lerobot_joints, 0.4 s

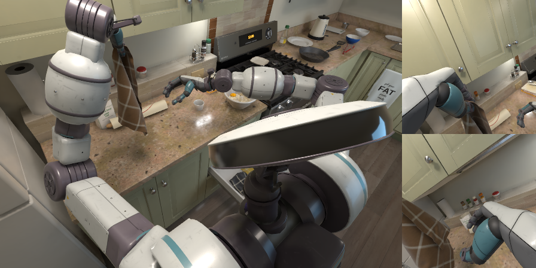R joints 113 70 -95 114 94 -19 67, 718 -162 1220, 6 88 -47, 100 -5 3, 56, tips 21 20 153, 30 96 155, 6 96 155. L joints 97 15 -25 105 42 -104 38, 736 15 1478, 31 -29 -90, -91 19 -37, 0, tips 21 -48 154, 31 -62 155, 9 -60 154. Torso joints 502. Base. Camera 6 254 1796, 54 -46 -71, -62 -79 4
{"right_j1.pos": 112.8, "right_j2.pos": 69.5, "right_j3.pos": -94.5, "right_j4.pos": 114.4, "right_j5.pos": 93.8, "right_j6.pos": -18.7, "right_j7.pos": 66.9, "right_grip.pos": 47, "right_thumb_x.pos": 21.4, "right_thumb_y.pos": 20.2, "right_thumb_z.pos": 153.4, "right_index_x.pos": 29.6, "right_index_y.pos": 96.3, "right_index_z.pos": 154.6, "right_middle_x.pos": 6.0, "right_middle_y.pos": 95.9, "right_middle_z.pos": 154.5, "left_j1.pos": 97.2, "left_j2.pos": 15.1, "left_j3.pos": -25.2, "left_j4.pos": 105.3, "left_j5.pos": 41.7, "left_j6.pos": -103.9, "left_j7.pos": 38.4, "left_grip.pos": 0, "left_thumb_x.pos": 21.1, "left_thumb_y.pos": -48.0, "left_thumb_z.pos": 153.7, "left_index_x.pos": 30.5, "left_index_y.pos": -61.8, "left_index_z.pos": 154.7, "left_middle_x.pos": 9.0, "left_middle_y.pos": -59.7, "left_middle_z.pos": 153.8, "t1.pos": 502.3, "forward.pos": 0.0, "left.pos": 0.0, "turn_left.pos": 0.0}

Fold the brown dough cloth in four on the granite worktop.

{"right_j1.pos": 112.8, "right_j2.pos": 69.5, "right_j3.pos": -94.5, "right_j4.pos": 114.4, "right_j5.pos": 93.8, "right_j6.pos": -18.7, "right_j7.pos": 66.9, "right_grip.pos": 47, "right_thumb_x.pos": 21.3, "right_thumb_y.pos": 19.6, "right_thumb_z.pos": 152.5, "right_index_x.pos": 30.0, "right_index_y.pos": 96.7, "right_index_z.pos": 154.9, "right_middle_x.pos": 6.0, "right_middle_y.pos": 95.9, "right_middle_z.pos": 154.5, "left_j1.pos": 97.2, "left_j2.pos": 15.1, "left_j3.pos": -25.2, "left_j4.pos": 105.3, "left_j5.pos": 41.7, "left_j6.pos": -103.9, "left_j7.pos": 38.4, "left_grip.pos": 0, "left_thumb_x.pos": 26.3, "left_thumb_y.pos": -84.7, "left_thumb_z.pos": 137.0, "left_index_x.pos": 28.0, "left_index_y.pos": -37.4, "left_index_z.pos": 143.2, "left_middle_x.pos": 6.8, "left_middle_y.pos": -48.3, "left_middle_z.pos": 147.8, "t1.pos": 502.3, "forward.pos": -0.1, "left.pos": -0.2, "turn_left.pos": 0.0}
